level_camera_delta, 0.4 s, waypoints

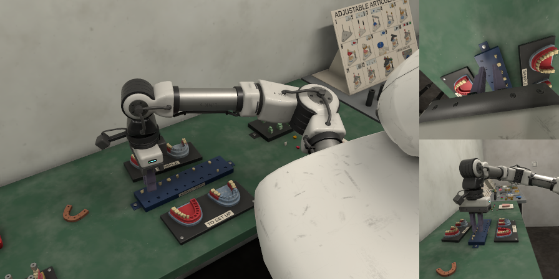R -145 632 687, 0 100 0, -40 0 92, 16. Base. Camera 689, -1 60 80, 100 1 0

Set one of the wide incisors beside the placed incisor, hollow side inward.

R482522515500481501500
